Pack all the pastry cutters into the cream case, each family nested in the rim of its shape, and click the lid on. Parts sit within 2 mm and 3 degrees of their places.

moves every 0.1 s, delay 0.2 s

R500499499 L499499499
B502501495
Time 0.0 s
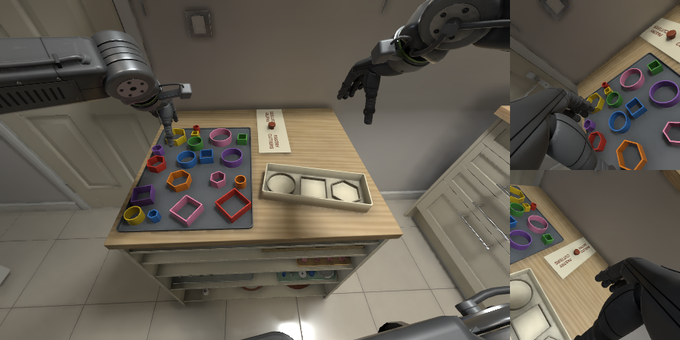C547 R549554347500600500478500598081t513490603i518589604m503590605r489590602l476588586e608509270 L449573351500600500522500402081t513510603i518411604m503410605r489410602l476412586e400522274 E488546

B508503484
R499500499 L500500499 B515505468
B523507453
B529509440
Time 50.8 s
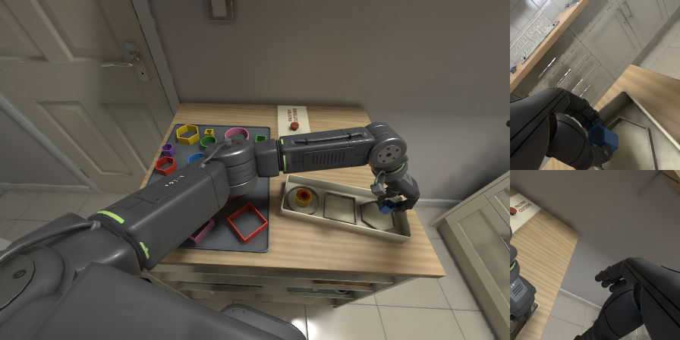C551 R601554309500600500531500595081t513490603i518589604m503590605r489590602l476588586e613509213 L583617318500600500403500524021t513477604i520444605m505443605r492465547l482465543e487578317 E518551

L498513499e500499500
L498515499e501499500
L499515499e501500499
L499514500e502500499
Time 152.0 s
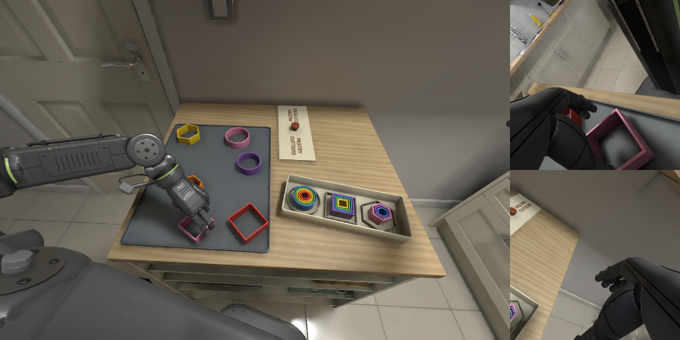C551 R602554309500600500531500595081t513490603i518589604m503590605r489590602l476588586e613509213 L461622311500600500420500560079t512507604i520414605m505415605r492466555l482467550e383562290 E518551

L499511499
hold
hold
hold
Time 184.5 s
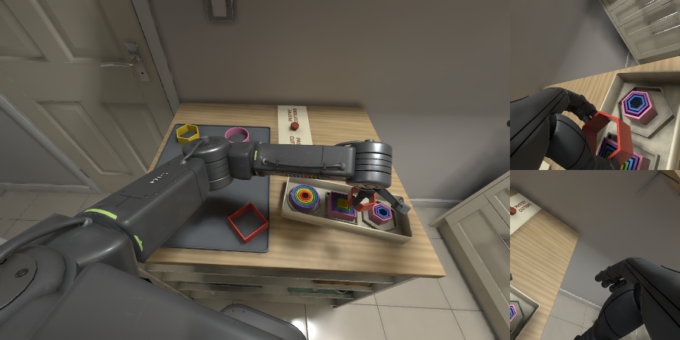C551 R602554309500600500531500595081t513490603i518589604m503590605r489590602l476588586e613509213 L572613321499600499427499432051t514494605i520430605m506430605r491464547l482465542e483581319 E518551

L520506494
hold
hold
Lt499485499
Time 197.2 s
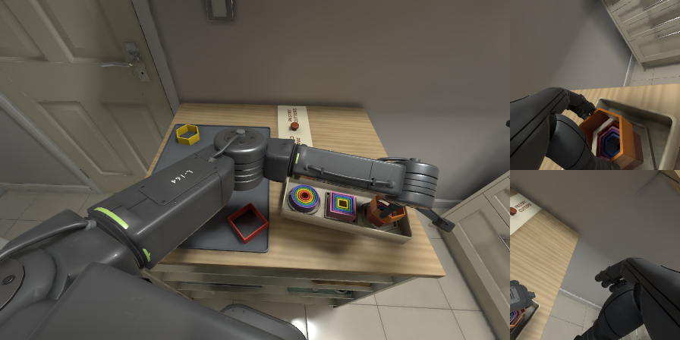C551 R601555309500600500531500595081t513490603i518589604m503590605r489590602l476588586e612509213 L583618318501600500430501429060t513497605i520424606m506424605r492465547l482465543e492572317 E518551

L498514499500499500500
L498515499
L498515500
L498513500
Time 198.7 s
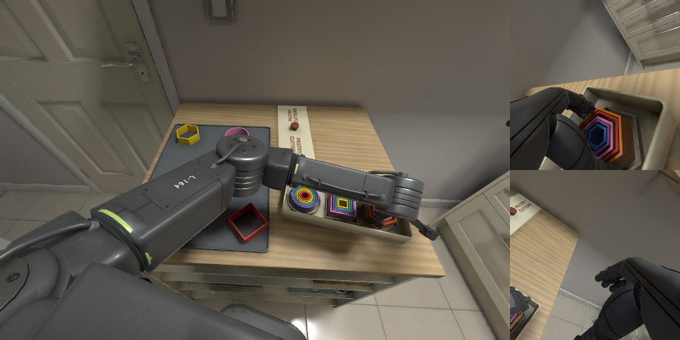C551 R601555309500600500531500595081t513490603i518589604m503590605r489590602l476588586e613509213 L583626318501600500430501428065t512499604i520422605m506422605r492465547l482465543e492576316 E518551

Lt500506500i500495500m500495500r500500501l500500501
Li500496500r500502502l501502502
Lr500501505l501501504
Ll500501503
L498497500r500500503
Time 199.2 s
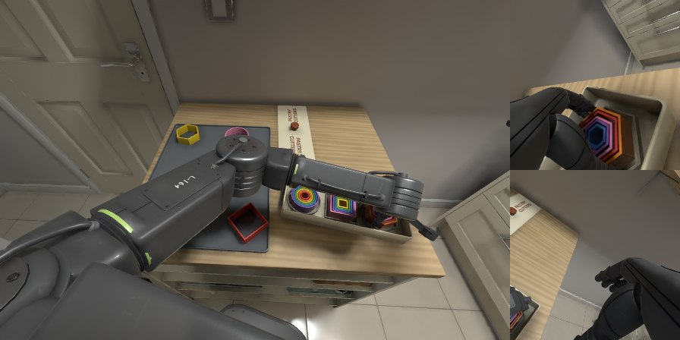C551 R601554309500600500531500595081t513490603i518589604m503590605r489590602l476588586e612509213 L583626318501600500430501428075t512505604i520417605m506417605r492466549l482467544e491576315 E518551

L498489500r500500502l500500501
L497479501r500500502l500500501
L487473509500499500500
L474473519500497500500r500500502l500500501
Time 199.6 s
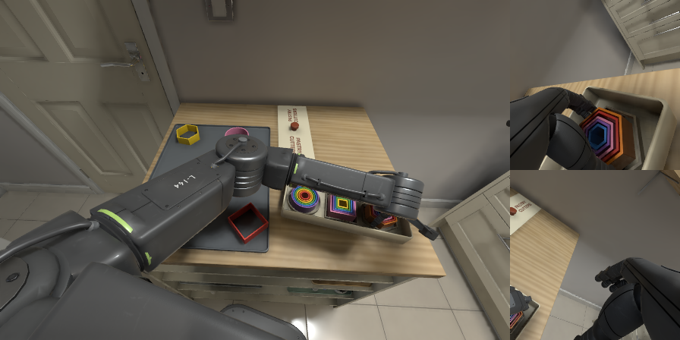C551 R601554309500600500531500595081t513490603i518589604m503590605r489590602l476588586e612509213 L583625318501600500430501428076t512505604i520417605m506417605r492466553l482467547e491575316 E518551

L459478530500495500500l501500501
L450484537500494500500l501500502
L445489541500494500500
L443492542500494501500
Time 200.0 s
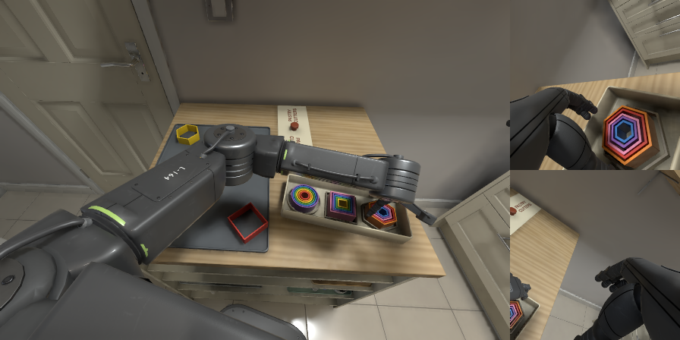C550 R603551306499600500532500595081t513490603i518589604m503590605r489590602l476588586e613505210 L576613322501600500432501427076t512505604i520417605m506417605r492466555l482467548e483568321 E518551

L443494542500494501500
L443496542500494501500
L443497543500494500500
L443497543500494500500
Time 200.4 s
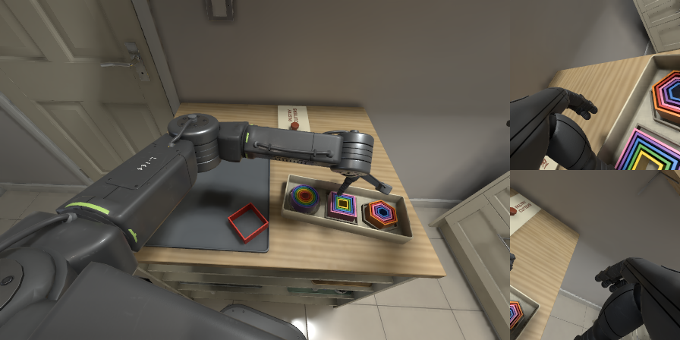C551 R601554309499600500531500595081t513490603i518589604m503590605r489590602l476588586e613509213 L557614338501600501438501422076t512505604i520417605m506417605r492466555l482467550e463572328 E518551

L442498543500493500500
L443498543500493501500
L443499542500493501500
L443499542500494501500
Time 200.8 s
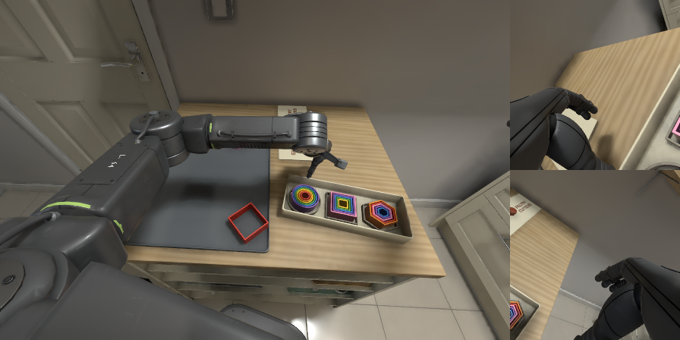C551 R602554309499600500531500595081t513490603i518589604m503590605r489590602l476588586e613509213 L538613352501600500444501417076t512505604i520417605m506417605r492466555l482467550e446571329 E518551

L443500543500494500500
L443501543500494500500
L443501543500494500500
L443502543500493500500
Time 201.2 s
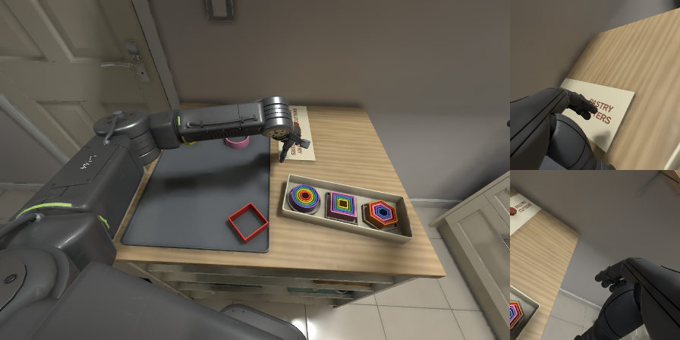C551 R602554309500600500531500595081t513490603i518589604m503590605r489590602l476588586e613509213 L520613367500600500450500414076t512505604i520417605m506417605r492466555l482467550e432571327 E518551

L443503542500493501500
L444504542500493501500
L446506540500494501500
L451507536501495500500
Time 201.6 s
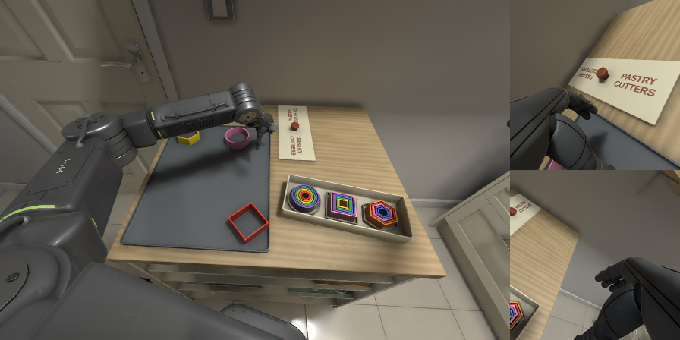C551 R602554309500600500531500595081t513490603i518589604m503590605r489590602l476588586e613509213 L502614381500600500456500410076t512505604i520417605m506417605r492466555l482467550e423570324 E518551

L460509529501496500500
L470510522501497500500
L482507512
L491504505
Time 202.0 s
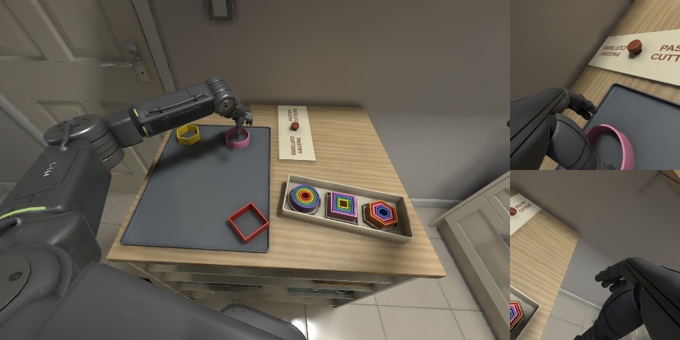C551 R602554309500600500531500595081t513490603i518589604m503590605r489590602l476588586e613509213 L486617393500600500461500408076t512505604i520417605m506417605r492466555l482467550e419570322 E518551

L497501501500499500500
hold
hold
hold
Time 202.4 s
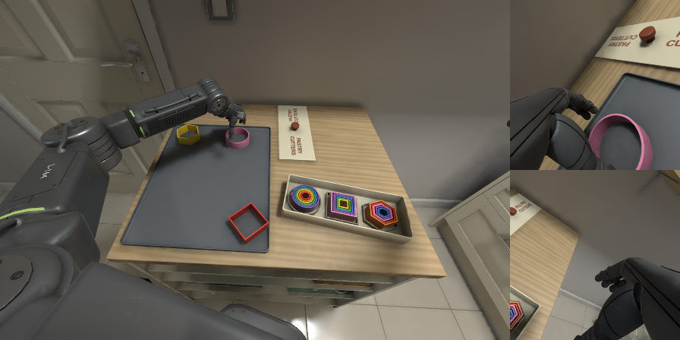C551 R602554309500600500531500595081t513490603i518589604m503590605r489590602l476588586e613509213 L483619395500600500462500407076t512505604i520417605m506417605r492466555l482467550e419571322 E518551

Lt499506498i498494498m498494499
Lt499507498
Li499494498m498494499
Lt500504499i500495498m499494499
Lt500504499i500496499m500495499
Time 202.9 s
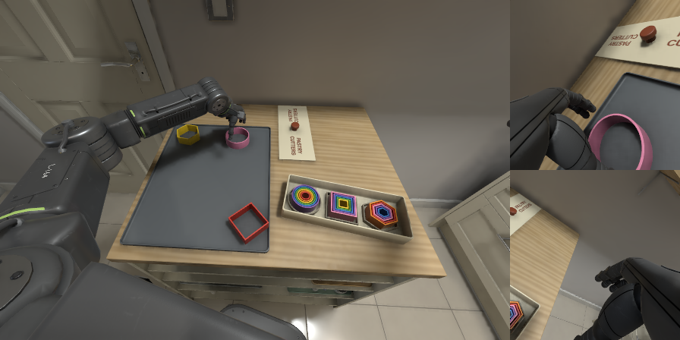C551 R602554309500600500531500595081t513490603i518589604m503590605r489590602l476588586e613509213 L483619395500600500463500407081t512511603i518412604m504411605r492466555l482467550e419571322 E518551

Li500497499m500496499
Li500498499m500497500
Li500497499
Li500498499m500498500
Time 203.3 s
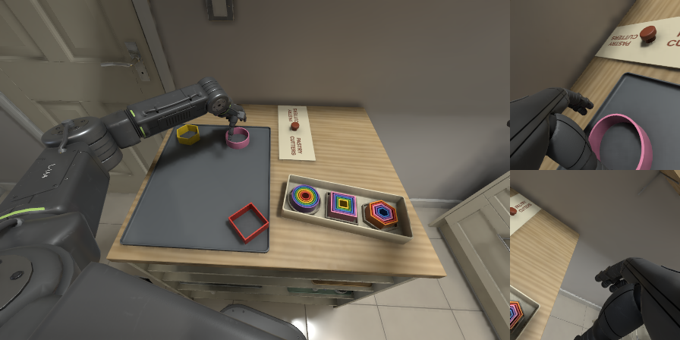C551 R602554309500600500531500595081t513490603i518589604m503590605r489590602l476588586e613509213 L483619395500600500463500407081t511515601i518405601m503404604r492466555l482467550e419571322 E518551

Li500498499m500498500
Li500497499m500498500
Li500499500m500498500
Li500499500m500498500
Li500499500
L499502498
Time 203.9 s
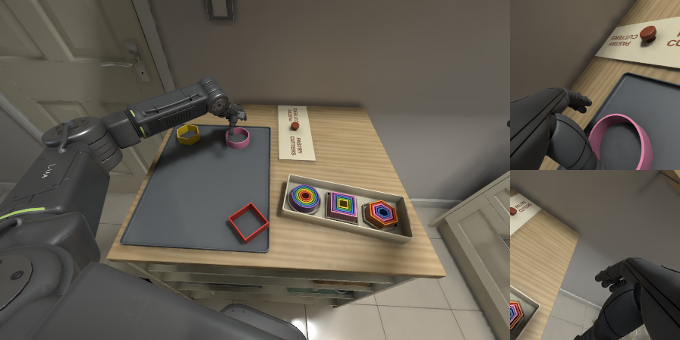C551 R602554309500600500531500595081t513490603i518589604m503590605r489590602l476588586e613509213 L483619395500600500463500407081t511515601i518402600m503401604r492466555l482467550e419571322 E518551

L499508497
L498514497
L498518498
L499518499
L500515499
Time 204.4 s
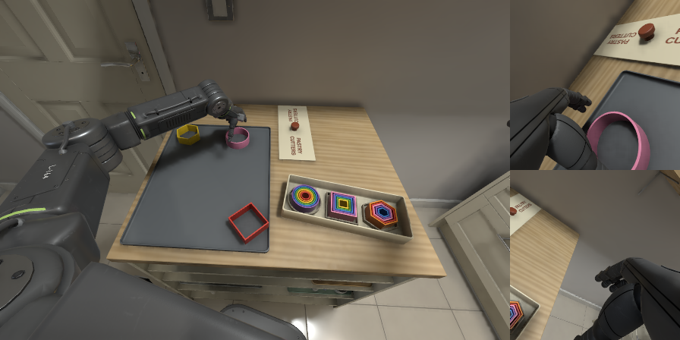C551 R602554309500600500531500595081t513490603i518589604m503590605r489590602l476588586e613509213 L483622395500600500463500407081t511515601i519401600m503400604r492466555l482467550e419572322 E518551

L500510498
L500505499
hold
hold
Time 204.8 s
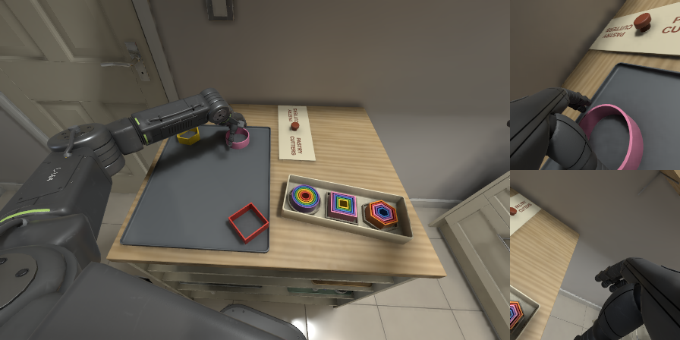C551 R602554309500600500531500595081t513490603i518589604m503590605r489590602l476588586e613509213 L483626394500600500463500407081t511515601i519401600m503400604r492466555l482467550e419574321 E518551

hold
Lt501493503i501516506m502513502
Lt501491503i501518505m502515501
Lm501512501
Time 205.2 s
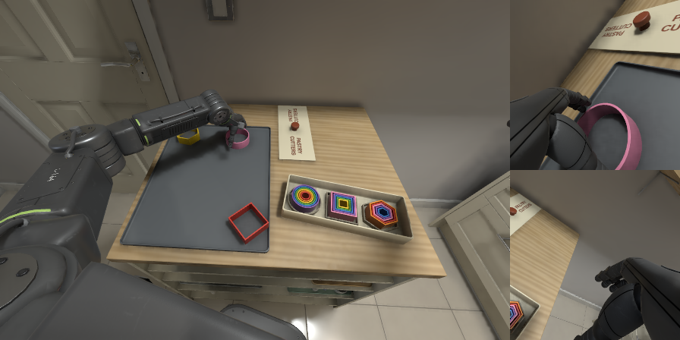C551 R602554309500600500531500595081t513490603i518589604m503590605r489590602l476588586e613509213 L483627395500600500463500407081t512514602i519405602m504404604r492466555l482467550e419574321 E518551

Lt501500500i501502501m500505500
Li500501501m500506500
Lt500493502i500506501m500502500
Lt500486503i500509501m500503500r500500499l500500499
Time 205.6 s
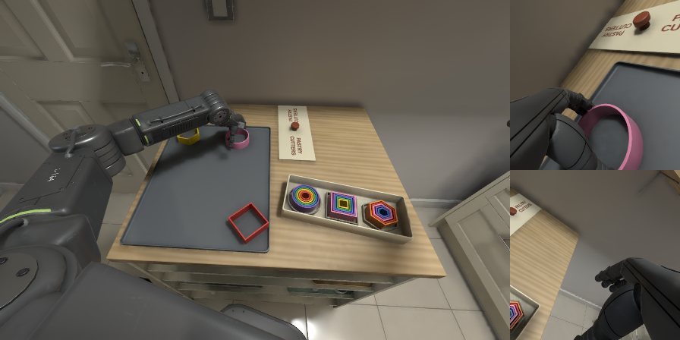C551 R602554309500600500531500595081t513490603i518589604m503590605r489590602l476588586e613509213 L483627394500600500463500407081t513512603i520414605m505416605r492466555l482467550e419574321 E518551

Lt500481504i500510501m500506501r500500497l500500498
Lt500480504
Li499510501l501500498
Lr500500498l501500498
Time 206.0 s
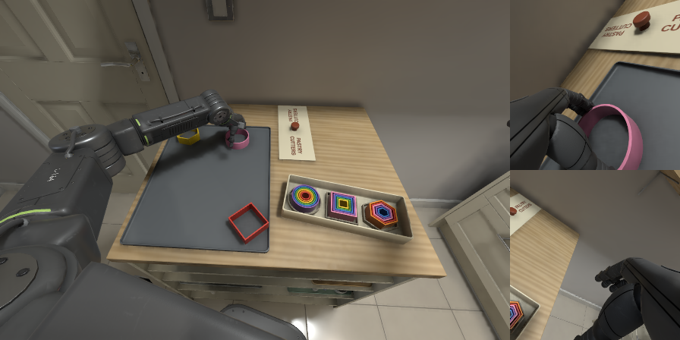C551 R602554309500600500531500595081t513490603i518589604m503590605r489590602l476588586e613509213 L483627394500600500463500407080t512508604i521416605m505416605r492466553l482467548e419574321 E518551

Lr500500498
hold
Lr500500498l500500498
hold
L499494499
L499485499m500507500r500499498l500499499
L502474495501501500500
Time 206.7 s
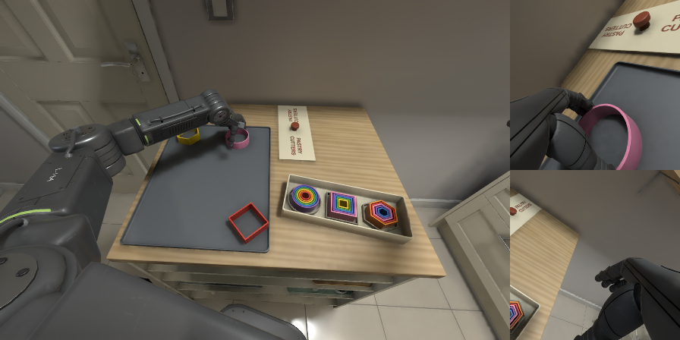C551 R602554309500600500531500595081t513490603i518589604m503590605r489590602l476588586e613509213 L483626394500600499463499407079t512508604i520416604m505416605r492467550l483467544e419574321 E518551

L508465489501503500500
L517464477500507500500
L527471465500511500500r499499499l500499499
L535480455500515500500
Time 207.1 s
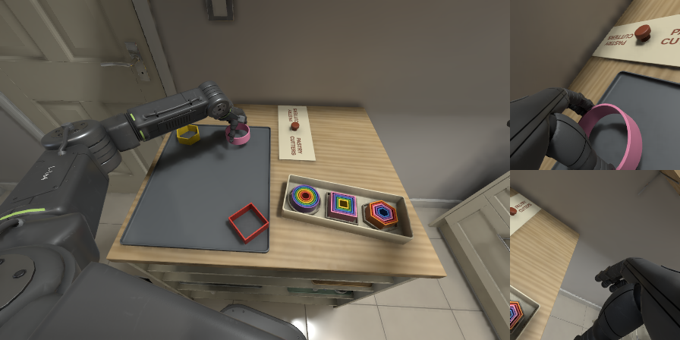C551 R602554309500600500531500595081t513490603i518589604m503590605r489590602l476588586e613509213 L485617392500600500460500408079t512507604i520416604m505416605r492466548l482466544e418571321 E518551

L539487449500516500500
L541491447499517500500
L541494446499517500500
L541496446499518500500
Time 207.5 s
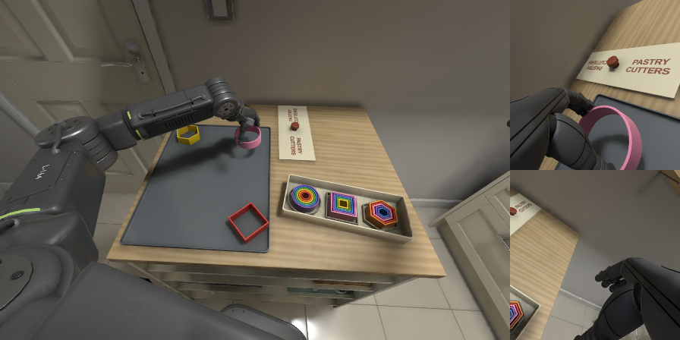C551 R602554309500600500531500595081t513490603i518589604m503590605r489590602l476588586e613509213 L497612377500600501445500416078t512507604i520417605m505416605r491465547l482465543e417570321 E518551

L541498446499518500500
L541499447499517500500
L541500447500517499500
L541501447500517499500
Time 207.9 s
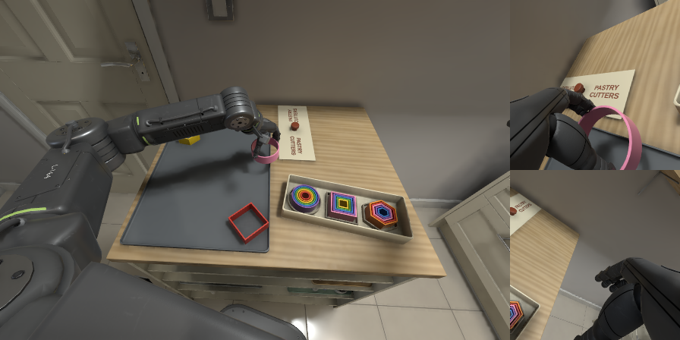C551 R602554309500600500531500595081t513490603i518589604m503590605r489590602l476588586e613509213 L511611360499600500430500429078t512507604i520417605m505416605r491465547l482465543e422572323 E518551

L541502447500517499500
L540503448499517500500
L537505451499516500500
L531508458499514500500
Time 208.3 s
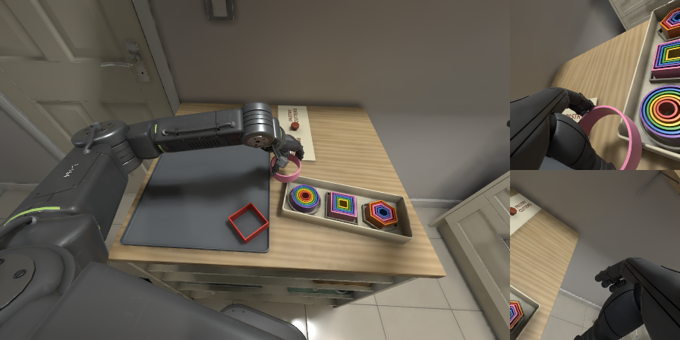C551 R602554309500600500531500595081t513490603i518589604m503590605r489590602l476588586e613509213 L524611343500600501418500443078t512507604i520417605m505416605r491465547l482465543e430575325 E518551

L524510467500510500500
L515509478500507499500
L508505488
hold
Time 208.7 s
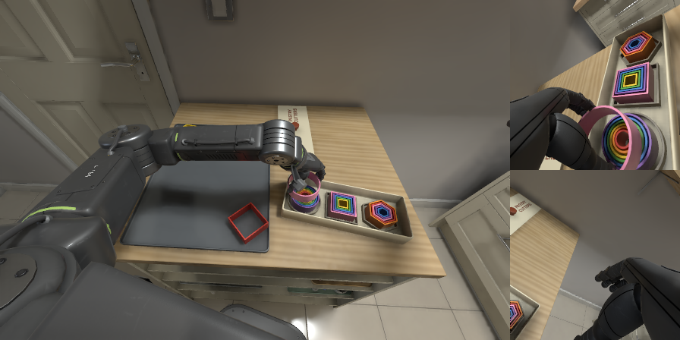C551 R602554309500600500531500595081t513490603i518589604m503590605r489590602l476588586e613509213 L534614331499600500411500455078t512507604i520417605m505416605r491465547l482465543e438578326 E518551

hold
hold
L499501499499500502500
L499501499499500504500
L500502499499500506500e510493504
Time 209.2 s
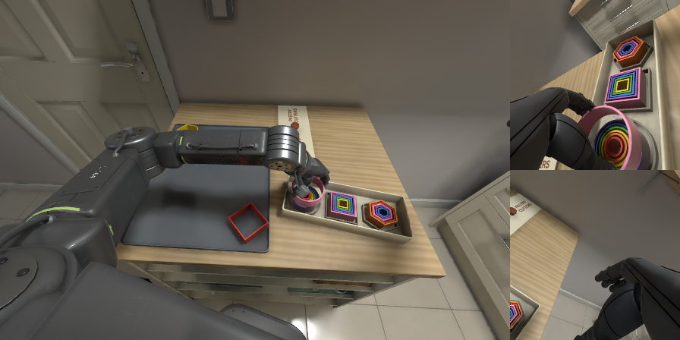C551 R602554309500600500531500595081t513490603i518589604m503590605r489590602l476588586e613509213 L535615330500600500410500456078t512507604i520417605m505416605r491465547l482465543e439579326 E518551

L501503499499500506500e510489505
L501504499499500505500
L500506499499500504500e506489504
L499508499
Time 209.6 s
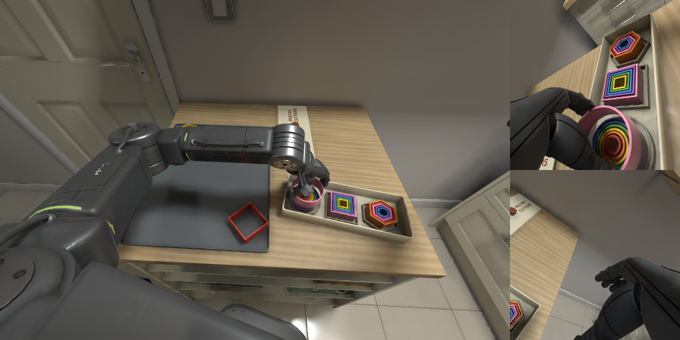C551 R602554309500600500531500595081t513490603i518589604m503590605r489590602l476588586e613509213 L535616329493600498410493456078t512507604i520417605m505416605r491465547l482465543e442576327 E518551

L498511499
L499513499t500485503r500499499
L499514499
L499513499
